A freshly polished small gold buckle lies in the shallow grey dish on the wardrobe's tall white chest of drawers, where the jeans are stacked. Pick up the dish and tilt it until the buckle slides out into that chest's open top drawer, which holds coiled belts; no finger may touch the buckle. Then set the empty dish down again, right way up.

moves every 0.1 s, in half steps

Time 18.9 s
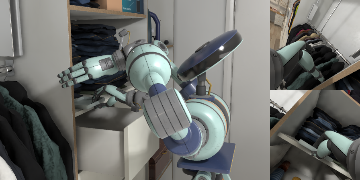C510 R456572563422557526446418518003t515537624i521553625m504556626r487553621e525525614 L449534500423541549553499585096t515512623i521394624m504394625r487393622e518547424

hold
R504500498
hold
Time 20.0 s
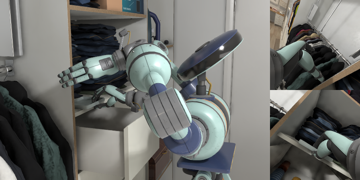C510 R456573562422556526446417518003t515537624i521553625m504556626r487553621e525525614 L449534500423541549553499585096t515512623i521394624m504394625r487393622e518547424

R504502498t501500500i500499500m500499500r500499500
Rt500499500i500501500m500501500r500501500
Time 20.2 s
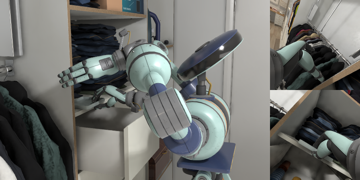C510 R456573562422556526447417518005t515535625i522554625m504556626r487553621e524525614 L449534500423541549553499585096t515512623i521394624m504394625r487393622e518547424

R504502500
Rt499500500i500501500m500502500r500502500
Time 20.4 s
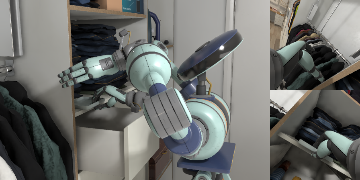C510 R456573562422557526446418518007t515535625i522555625m504557626r487554621e524525614 L449534500423541549553499585096t515512623i521394624m504394625r487393622e518547424

R506502497m500502500r500502500
R510502497t500496500i500504500m500506500r500505500
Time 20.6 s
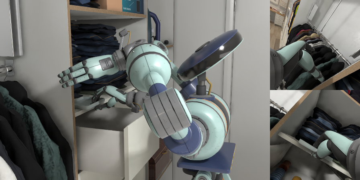C510 R456573562422557526446418518008t514534625i522557626m504559626r487556622e524525614 L449534500423541549553499585096t515512623i521394624m504394625r487393622e518547424

R516500496t500493499i500509499m500509499r500512500
R520496496t501491499i499514498m500510499r500512499
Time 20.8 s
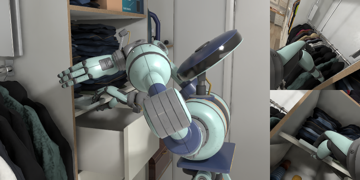C510 R458574562422557525446418518018t515530624i522561625m504564625r487562621e524525613 L449534500423541549553499585096t515512623i521394624m504394625r487393622e518547424

R522490496t500490500i499517499m500510500r500515500
R520484498i499510500r500509500
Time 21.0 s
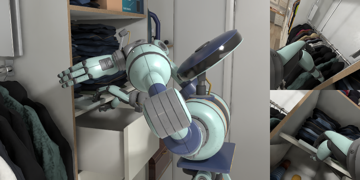C510 R460573562422557526446418518032t515524624i521572624m504570625r487571621e525524613 L449534500423541549553499585096t515512623i521394624m504394625r487393622e518547424

R516478500i500503501r500504501
R508474503m500501500
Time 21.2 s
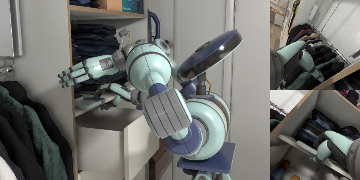C510 R461570562422557526446418518036t515522624i521574625m504572626r487573622e527523614 L449534500423541549553499585096t515512623i521394624m504394625r487393622e518547424

R498474504
R487478505
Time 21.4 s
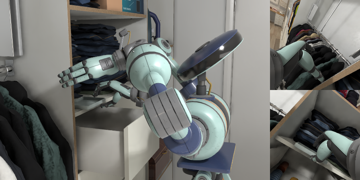C510 R460568563422557526446418518036t514521625i521573625m504572626r487573622e528522615 L449534500423541549553499585096t515512623i521394624m504394625r487393622e518547424

R481484508
R477492509
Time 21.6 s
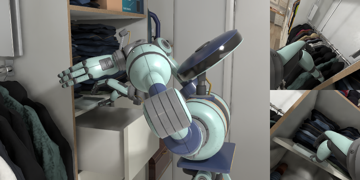C510 R457566564422557526446418518036t514521625i521573625m504572626r487573622e528522617 L449534500423541549553499585096t515512623i521394624m504394625r487393622e518547424

R477498509
R479500508
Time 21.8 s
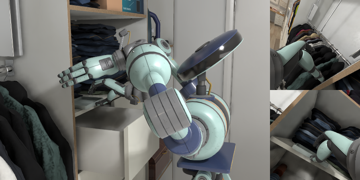C510 R454566565422557526446418518036t514521625i521573625m504572626r487573622e528522618 L449534500423541549553499585096t515512623i521394624m504394625r487393622e518547424

R483498506
R488498505t501500500
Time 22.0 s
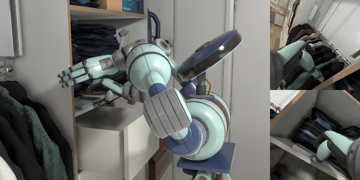C510 R452566566422557526446418518036t514521625i521573625m504572626r487573622e528523618 L449534500423541549553499585096t515512623i521394624m504394625r487393622e518547424

R496498502
R512492497
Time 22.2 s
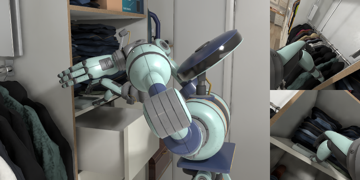C510 R452566566422557526446418518036t515521625i521573625m504572626r487573622e528523619 L449534500423541549553499585096t515512623i521394624m504394625r487393622e518547424

R530480495500498500500t500498500i500501500m500502500r500502500
R546462501500494496500t500495500i500505500m500505500r500505500
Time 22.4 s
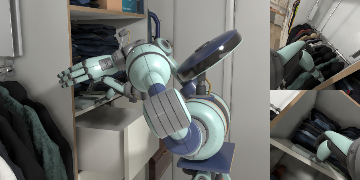C510 R455564566422557525445418518038t515521625i521573625m504573626r487573622e529522619 L449534500423541549553499585096t515512623i521394624m504394625r487393622e518547424

R556448512499492494500t500492500i500508500m500508500r500509500
R555438526497488492500t500490500i500510500m500510500r500510500
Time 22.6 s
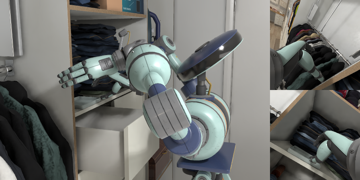C510 R461558567422559522443419516048t515516625i521578625m504578626r487579622e534519624 L449534500423541549553499584096t515512623i521394624m504394625r487393622e518547424

R550436539497486492500t500488500i500511500m500511500r500511500
R545442545497486492500t500490500i500509500m500510500r500509500
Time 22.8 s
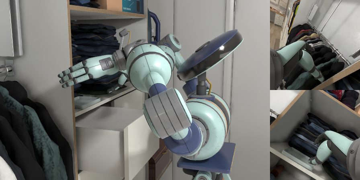C510 R466551572423562517440421514061t515509625i521585625m504585626r487586622e542518633 L449534500423541549553499584096t515512623i521394624m504394625r487393622e518547424

R537452544499488492500
R528464535499492494500
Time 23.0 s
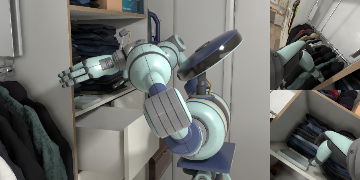C510 R469547577424564513437423511069t515505625i521589625m504589626r487589622e549519642 L449534501423541549553499584096t515512623i521394624m504394625r487393622e518547424

R520476522500496496500
R511488509
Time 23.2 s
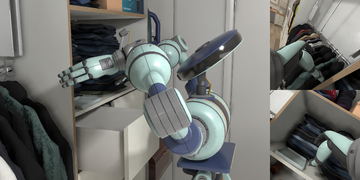C510 R471545579425565512436424511070t515504625i521589625m504590626r487589622e552520646 L449534500423541549553499584096t515512623i521394624m504394625r487393622e518547424

hold
hold
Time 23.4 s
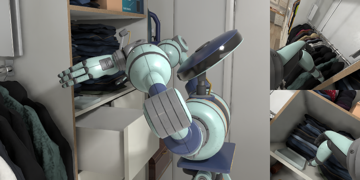C510 R471545579425565512436424511070t515504625i521589625m504590626r487589622e553520647 L449534500423541549553499585096t515512623i521394624m504394625r487393622e518547424

hold
hold
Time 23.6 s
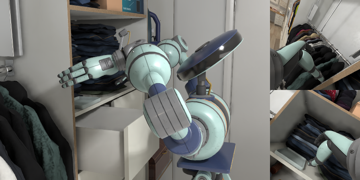C510 R471545579425565512436424511070t515504625i521589625m504590626r487589622e553520647 L449534500423541549553499585096t515512623i521394624m504394625r487393622e518547424

hold
hold
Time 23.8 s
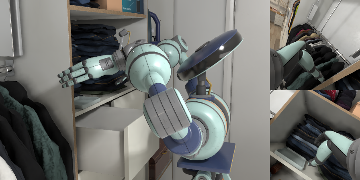C510 R471545579425565512436424511070t515504625i521589625m504590626r487589622e553520647 L449534500423541549553499585096t515512623i521394624m504394625r487393622e518547424

hold
hold
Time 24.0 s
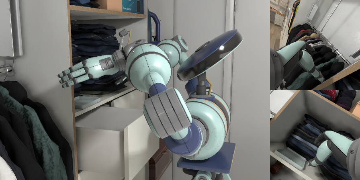C510 R471545579425565512436424511070t515504625i521589625m504590626r487589622e553520647 L449534500423541549553499585096t515512623i521394624m504394625r487393622e518547424

hold
hold
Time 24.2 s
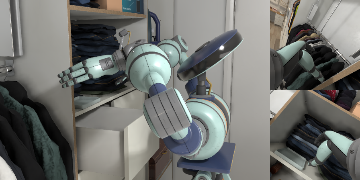C510 R471545579425565512436424511070t515504625i521589625m504590626r487589622e553520647 L449534500423541549553499585096t515512623i521394624m504394625r487393622e518547424

done
